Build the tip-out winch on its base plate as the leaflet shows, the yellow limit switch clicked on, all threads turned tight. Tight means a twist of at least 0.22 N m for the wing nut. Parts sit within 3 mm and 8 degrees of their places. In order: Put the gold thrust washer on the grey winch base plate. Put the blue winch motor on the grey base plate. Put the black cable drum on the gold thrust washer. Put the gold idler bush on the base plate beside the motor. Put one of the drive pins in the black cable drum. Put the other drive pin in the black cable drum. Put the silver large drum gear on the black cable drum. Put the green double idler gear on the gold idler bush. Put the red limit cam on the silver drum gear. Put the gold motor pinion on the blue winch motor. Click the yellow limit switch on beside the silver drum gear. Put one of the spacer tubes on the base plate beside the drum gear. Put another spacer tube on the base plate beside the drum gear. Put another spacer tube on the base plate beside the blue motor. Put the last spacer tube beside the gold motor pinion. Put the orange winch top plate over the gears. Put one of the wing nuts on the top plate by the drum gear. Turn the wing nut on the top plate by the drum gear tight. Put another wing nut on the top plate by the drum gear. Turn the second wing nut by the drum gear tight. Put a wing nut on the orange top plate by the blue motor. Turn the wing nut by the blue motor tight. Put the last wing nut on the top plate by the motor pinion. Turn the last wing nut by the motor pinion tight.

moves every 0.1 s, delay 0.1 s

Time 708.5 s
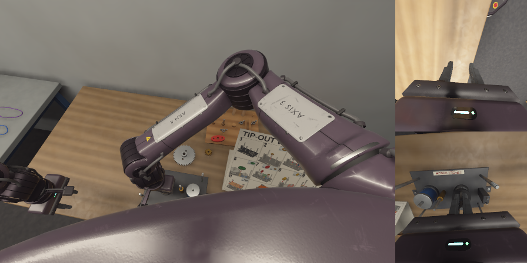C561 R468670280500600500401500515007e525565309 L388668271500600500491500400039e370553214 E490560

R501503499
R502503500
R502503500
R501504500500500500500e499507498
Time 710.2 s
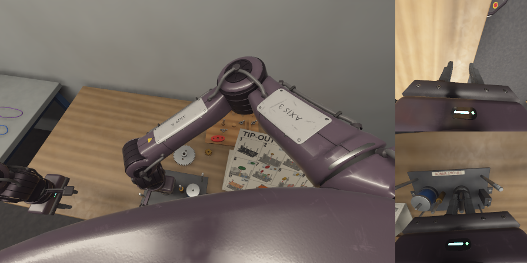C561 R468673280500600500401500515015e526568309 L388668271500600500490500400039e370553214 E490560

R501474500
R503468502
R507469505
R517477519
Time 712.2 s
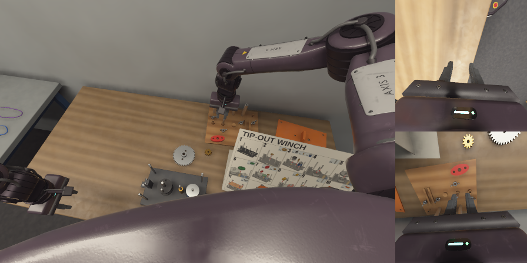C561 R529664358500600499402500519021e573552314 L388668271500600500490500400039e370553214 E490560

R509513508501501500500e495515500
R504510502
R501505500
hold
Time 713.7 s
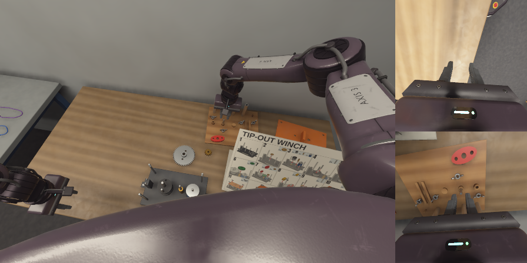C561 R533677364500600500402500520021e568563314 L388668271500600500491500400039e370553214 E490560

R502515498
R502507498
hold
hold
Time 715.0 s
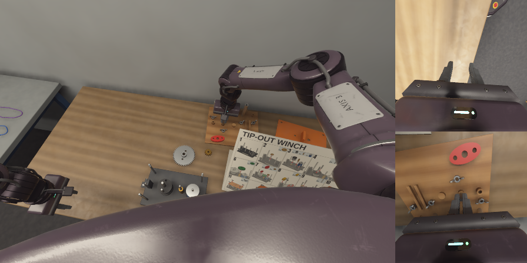C561 R533685364500600500402500520006e565568314 L388668271500600500490500400039e370553214 E490560

R500476498
R495473491
R487475481
R476478469
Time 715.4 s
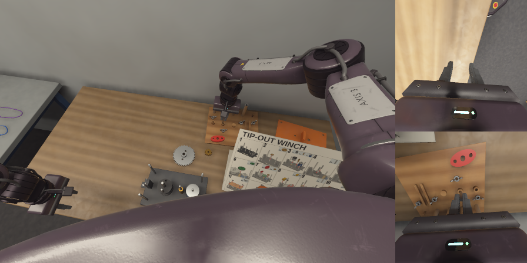C561 R531676361500600500402500520006e569563314 L388668270500600500490500400039e370553213 E490560

R467482459
R461486454e494494502
R460488452e488496503
R461490451e484500503
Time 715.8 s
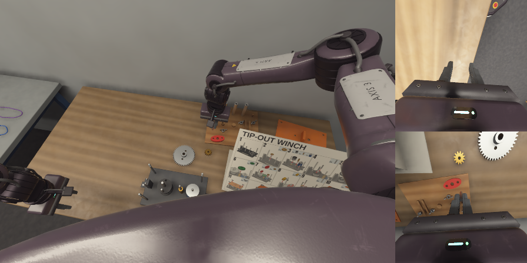C561 R516668344500600500402500520006e571558315 L388668271500600500490500400039e370553214 E490560

R461492451e480501503
R461494451
R461494452
R460495451
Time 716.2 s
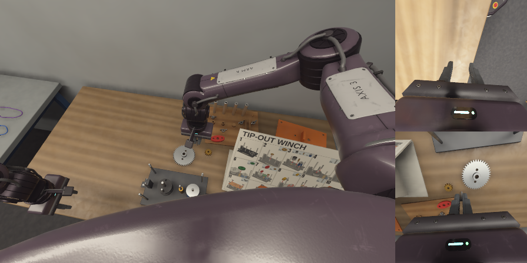C561 R500665326500600500402500520006e564558316 L388668271500600500490500400039e370553214 E490560

R461496451
R461498451
R461500453
R467503458
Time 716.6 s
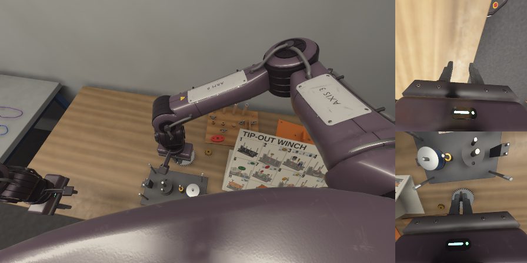C561 R480664302500600500402500520006e548562316 L388668271500600500491500400039e370553214 E490560

R473506466
R483509479
R493511490
R499509496e493502497
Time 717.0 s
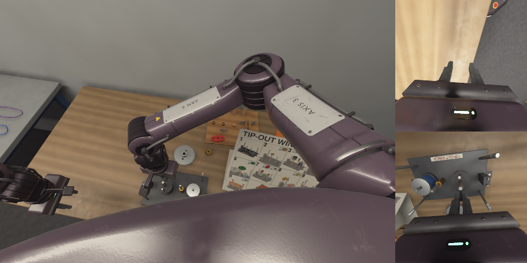C561 R470667290501600500402501520006e534568312 L389668271500600500491500400039e370553214 E490560

R502506499
hold
hold
hold
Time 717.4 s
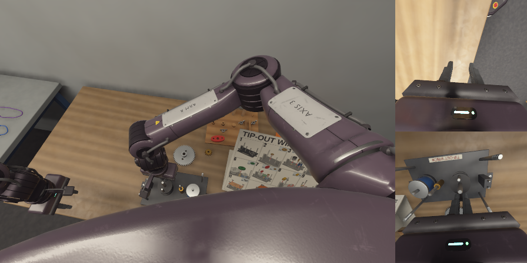C561 R469670290500600500402500520006e533569311 L388668271500600500490500400039e370553214 E490560

hold
R501500499
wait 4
R502500499
R502501499
R502503499
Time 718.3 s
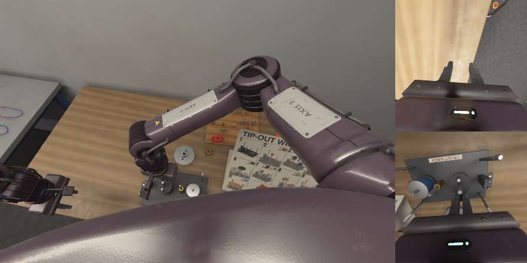C561 R470670290500600500402500520006e533569311 L388668271500600500490500400039e370553214 E490560

R501504499
R501504500
R501504500
R501504499
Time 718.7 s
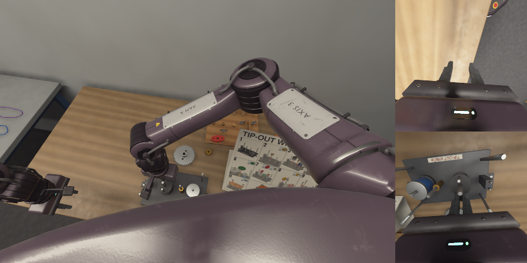C561 R470672290500600500402500520006e532570311 L388668271500600500490500400039e370553214 E490560

R501503499
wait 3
R501499499500500500510
R501499499500500500508
hold
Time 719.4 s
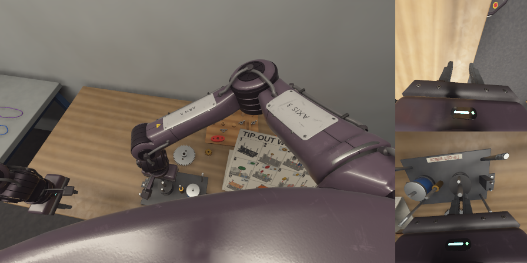C561 R470673290500600500402500520006e532571310 L388668271500600500490500400039e370553214 E490560

hold
hold
hold
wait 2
R501488499
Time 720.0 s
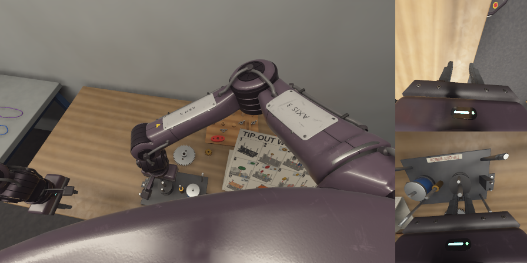C561 R470673290500600500402500520014e532571310 L388668271500600500490500400039e370553214 E490560

R502476500
R505475505
R508480512500500500516
R515492528
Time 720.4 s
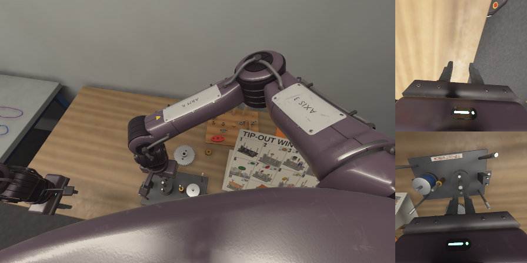C561 R471665292500600500402500520014e534567312 L388668271500600500491500400039e370553214 E490560

R521504541500500500526
R525512548
R525516549
R522518542
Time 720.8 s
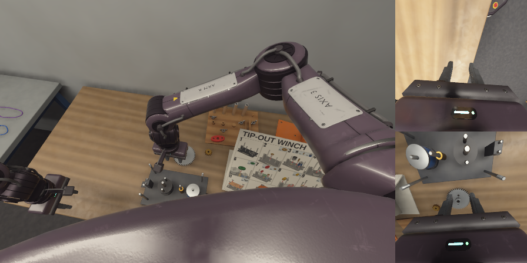C561 R479667310500600500402501520040e544564315 L388668271500600500490500400039e370553214 E490560

R517518532
R511516519
R505513508
R503510501
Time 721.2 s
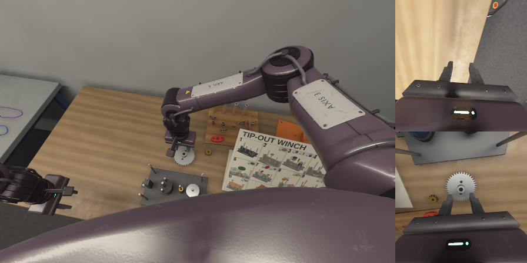C561 R485674322500600500402500520040e548566315 L388668271500600500490500400039e370553214 E490560

R502505500
R501502500
hold
hold
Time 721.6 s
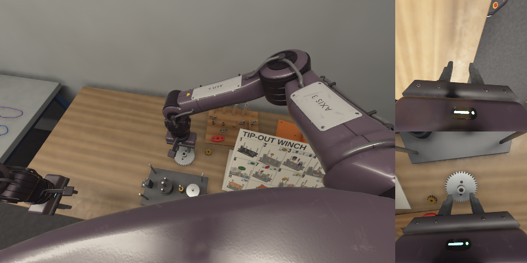C561 R486677323500600500402500520040e548568314 L388668271500600500491500400039e370553214 E490560

hold
R501507499
R501517499501500501500
R501523499e491511496
R501523499
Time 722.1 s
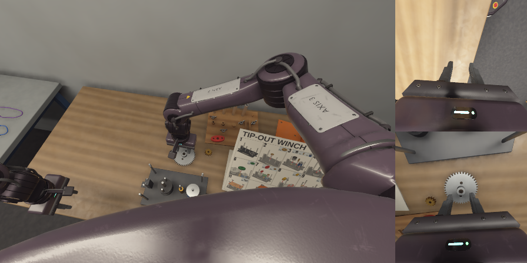C561 R485681322500600500402500520040e547570314 L388668271500600500490500400039e370553214 E490560

R501518499
R501513499
R501506499
hold
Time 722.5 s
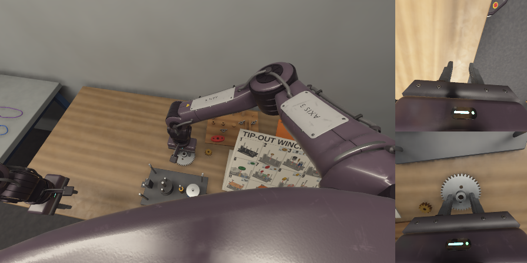C561 R485689323500600501402500520040e544574312 L388668271500600500490500400039e370553214 E490560

hold
R501499499500500500460
hold
hold
hold
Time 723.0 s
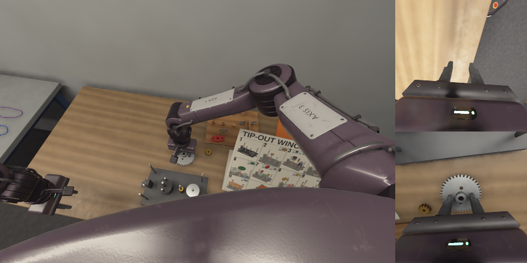C561 R485690322500600501402500520040e544575312 L388668271500600500491500400039e370553214 E490560

hold
hold
hold
hold
R501487499
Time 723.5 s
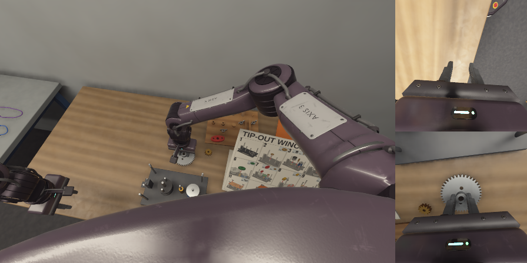C561 R485690322500600500402500520025e544575312 L388668271500600500490500400039e370553214 E490560

R500473497
R497457493
R495446485500498500500
R491443476500497500500
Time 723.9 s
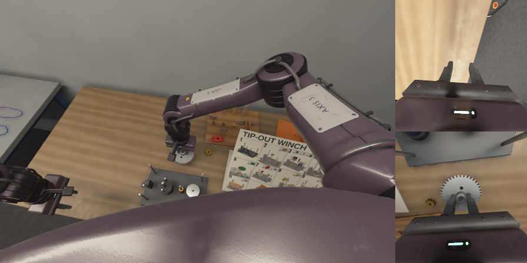C561 R485680321500600501402500520025e547569313 L388668270500600500490500400039e370553213 E490560

R487447468500497500500e495473504
R484454460500496500500
R481461455500495500500
R479473451500494500500e469485495
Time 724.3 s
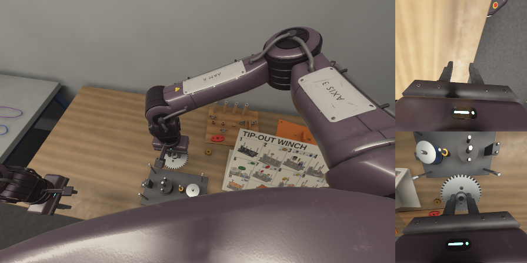C561 R478655306500600501401500514025e546558316 L388668271500600500490500400039e370553213 E490560

R479485450499494500500e465487493
R483502458499496500500e467499491
R489515470500497500500
R495517484
